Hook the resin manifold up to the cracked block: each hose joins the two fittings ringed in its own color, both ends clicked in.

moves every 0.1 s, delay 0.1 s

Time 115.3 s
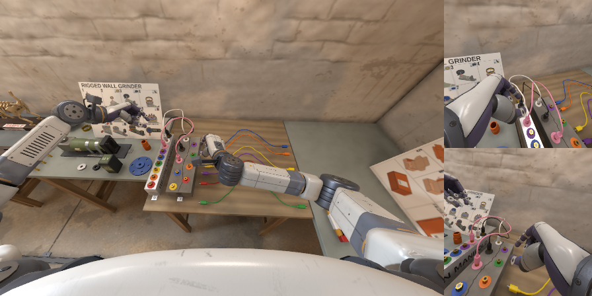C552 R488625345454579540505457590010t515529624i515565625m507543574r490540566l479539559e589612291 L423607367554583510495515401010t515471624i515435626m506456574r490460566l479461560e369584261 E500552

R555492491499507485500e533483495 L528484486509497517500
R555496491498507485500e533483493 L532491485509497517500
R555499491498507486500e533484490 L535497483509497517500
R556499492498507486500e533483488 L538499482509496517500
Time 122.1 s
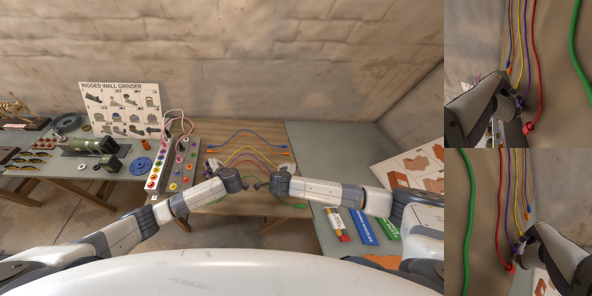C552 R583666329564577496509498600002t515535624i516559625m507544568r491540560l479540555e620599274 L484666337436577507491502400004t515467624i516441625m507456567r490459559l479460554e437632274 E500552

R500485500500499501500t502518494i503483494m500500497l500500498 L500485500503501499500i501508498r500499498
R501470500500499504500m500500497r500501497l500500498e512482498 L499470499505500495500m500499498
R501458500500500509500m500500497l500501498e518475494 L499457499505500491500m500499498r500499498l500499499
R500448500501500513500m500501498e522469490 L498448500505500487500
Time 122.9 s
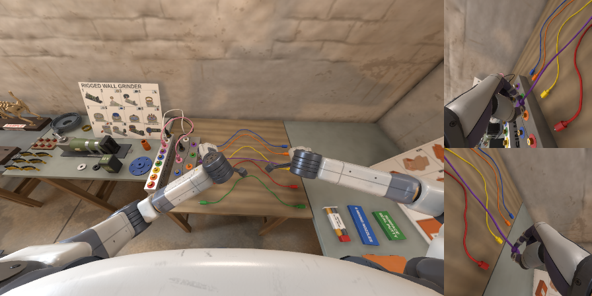C552 R579633331538592498508499600002t515535624i517560625m507545563r490541556l478542551e632581268 L482633338462591518491516402004t515467624i516442626m507455563r490458556l478458551e429629277 E500552

R473450512501500517500r500502500 L483450505503502483500t501492498i501508498e487494507
R467454514501500517500 L480453506503502484500e486493508
R462458516500499517500 L478458508502502484500i501508498
R458465517500499516500 L476466509501503485500
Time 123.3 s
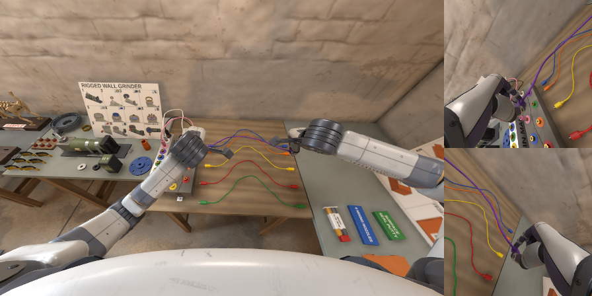C552 R563612337513599500507499600002t515535624i517560625m507545563r490543556l478542551e630577274 L474612341487597522493522403004t515467624i516441626m507455563r490457556l478458551e424627279 E500552

R453472519501500516500e478502533 L474473509500503485500
R450482520501500516500 L472482509499503485500
R448490521501500516500 L471490511499503484500
R447496521501500517500t504517494 L471495511499503483500
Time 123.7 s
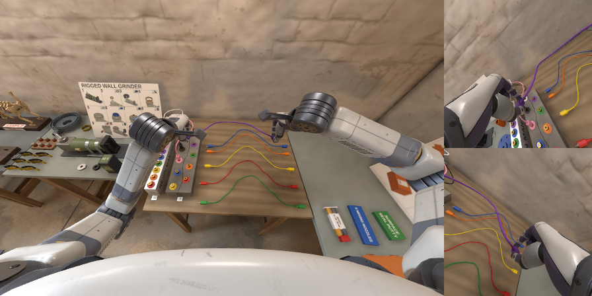C552 R542606345491600501507500600002t515535624i517560625m507545563r490543556l478542551e621580287 L464606345509597521493522403004t515467624i516441626m507455563r490457556l478458551e418626276 E500552

R446499521501500517500 L471499511499503483500
R447501521501499517500 L470501511499503484500
R447501521501499517500e470515519 L470501511499503484500
R447501521501500517500e470515517 L470501511499503483500
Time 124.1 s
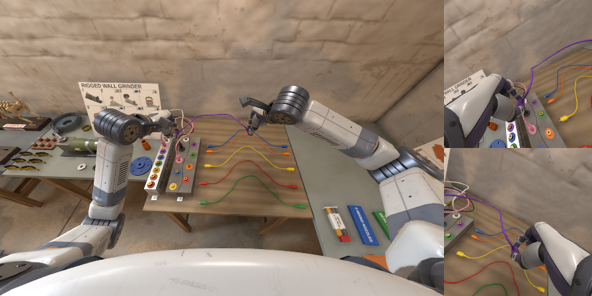C552 R523606353471596501506501600002t516535624i517559625m507545563r490543556l478542551e608587296 L455606349529594519494521403004t515467624i516441626m507455563r490457556l478458551e412628268 E500552

R446501521501500517500e468516516 L471501510499503483500
R446501521502500517500e467519513 L471502510499503484500
R447501521502500517500e466518511 L471501511498503484500
R447503521502500518500e466519508 L471503511497502483500
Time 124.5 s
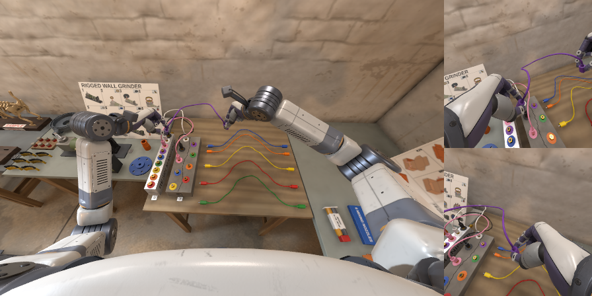C552 R498606362447585502506501600002t516535624i517559625m507545563r490543556l478542551e595593302 L443606353553584514494520402004t515467624i516441626m507455563r490457556l478458551e410629264 E500552

R447508521501499518500 L471506511496502483500
R449515521501499517500 L473513511495502483500
R451523520501500517500 L474520511494502483500
R456533518501501515500 L476529509494502485500
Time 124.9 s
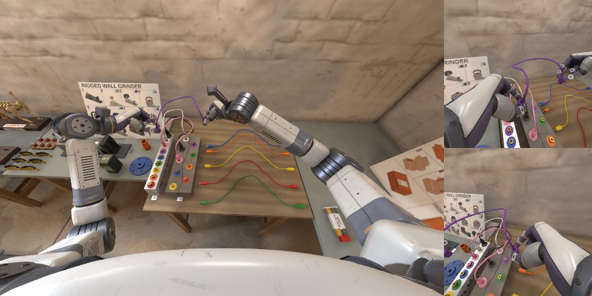C552 R479610369431572502505501600002t516535624i517559625m507545563r490543556l478542551e580602303 L434610357569572508496515401004t515467624i516441626m507455563r490457556l478458551e410628264 E500552

R462542515501500511500 L480536508493501490500t501490497i502510496
R472547511501500507500e475520491 L486540506493500495500t501491497
R482549507e482517490 L491541504493500498500t501489497i502511496
R492545503e489515490 L496538502494500500500t501487496i502512496
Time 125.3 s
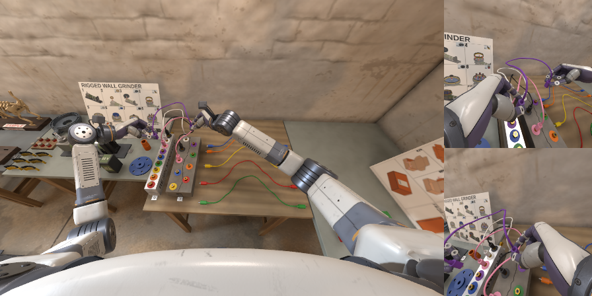C552 R467627374423564503504501600002t516535624i517559625m507545563r490543556l478542551e570610300 L428625359577564501496506400004t515467624i516442625m507455563r490457556l478458551e410629263 E500552

R498537501t504517494i501482493e493512490 L499531501495500500500t501489497i501510497
R500529500e496509492 L500524500496500500500t501492498i501508498
R501521500e498506494 L500517500t501493498
R501514500e499505497 L500512500
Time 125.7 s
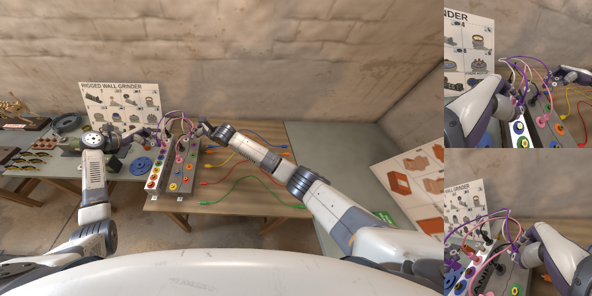C552 R466640374423564503505501600002t518535624i516559625m507545563r490543556l478542551e567614297 L427635359577564497496501400004t515467624i516441626m507455563r490457556l478458551e411630262 E500552

R501507500e499502498 L500506500i501509497
R500503500e500501499 L500503500
L500500500
Rt500518493i503483493
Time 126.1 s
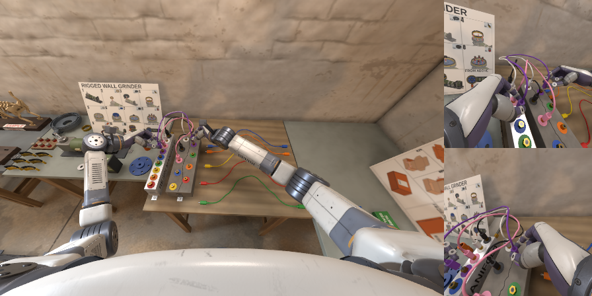C552 R466642375423564503505501600002t518535624i516559625m507545563r490543556l478542551e567614297 L427637359577564497496501400004t515467624i516442626m507455563r490457556l478458551e411630262 E500552

hold
hold
hold
R500502499505500500500t501518493i504481492 L500502500502500499500
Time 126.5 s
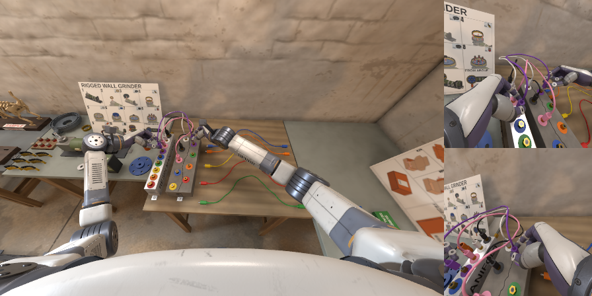C552 R466642375423564503505501600002t517535624i516559625m507545563r490543556l478542551e567614297 L427637359577564497496501400004t515467624i516442626m507455563r490457556l478458551e411630262 E500552

R500504498509500500500t501519493i504480492 L500505501503500498500t501491497
R500505497509500500500 L500506500
R500502499507500501500 L500504500i502509497
R500503500 L500504500
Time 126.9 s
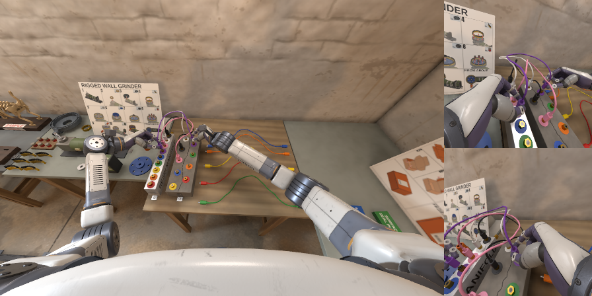C552 R466643374423563511505489599001t516535624i519559625m507545563r490543556l478542551e567618293 L427639360578563499496503400004t515467624i516442626m507455563r490457556l478458551e412631261 E500552

R500504500 L501505500
R500505500 L501505500
R500506500 L500504500
R500505500
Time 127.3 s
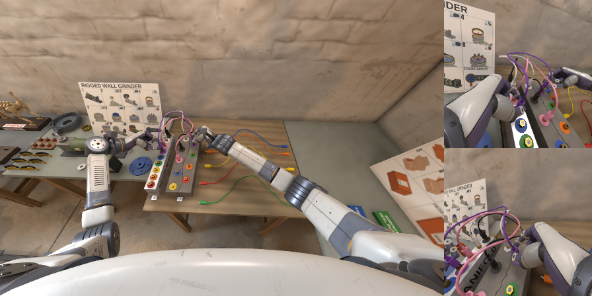C552 R466645374423563511505489599001t515535624i519559625m507545563r490543556l478542551e566619292 L427640360578563499496503400004t516467624i517442626m507455563r490457556l478458551e413631261 E500552

R500504500t504519492i500479491 Lt500489497i501511496
Rt504516494i500482493 Lt500487496i501513495
Rt504518493i501481492 Lt501485495i502515494
Rt504520492i504481492 Lt501482494i503517493
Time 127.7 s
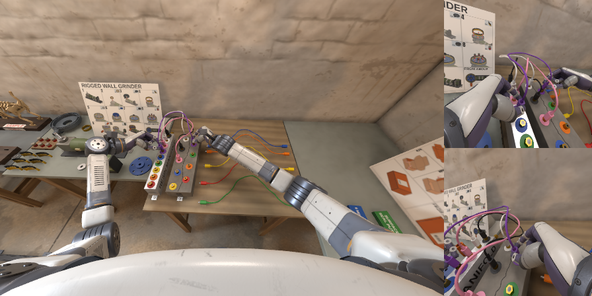C552 R466645374423563511505488599002t516535624i516559625m507545563r490543556l478542551e566619292 L427640360578563499496504400003t515467624i516442625m507455563r490457556l478458551e413631261 E500552

Lt501480493i503519492
Rt501520493 Lt501479493i503520492
hold
Ri501479491
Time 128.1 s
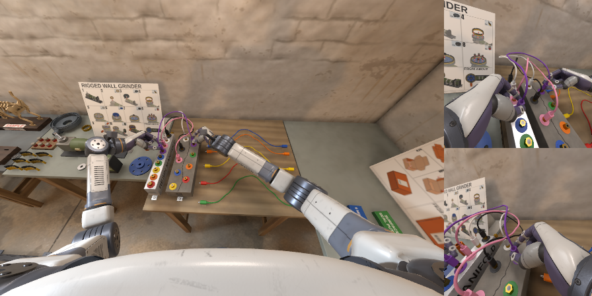C552 R466646374423563511505489599002t518535624i519559625m507545563r490543556l478542551e566619292 L427640360578563499496504400003t515466624i516442625m507455563r490457556l478458551e413631261 E500552

R499503501500499500500t500525490i501475488 L500503500500499500500t502475490i505525488
R500506501500496500500t500526489i501474487 L500506500500497500500i505527487
R501508502500493500500t501526489 L500508499500494500500t502474489
R501510503500491499500 L500509499499491500500
